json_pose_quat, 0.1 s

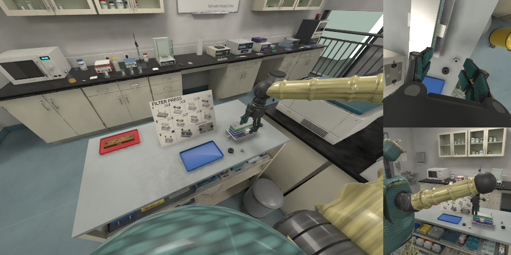R 584 -481 165, 1 0 -100, -98 -19 -1, 70. Base. Head -14 44. Camera 130 -21 686, 70 -17 -69, -24 -97 0
{"arm": {"position": [0.584, -0.481, 0.165], "rotation": [0.001, -0.771, 0.637, -0.002], "gripper": 0.070}, "base": [0.000, 0.000, 0.000], "head": [-0.241, 0.768]}

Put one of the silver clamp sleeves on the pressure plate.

{"arm": {"position": [0.548, -0.462, 0.134], "rotation": [-0.001, -0.771, 0.637, 0.002]}}
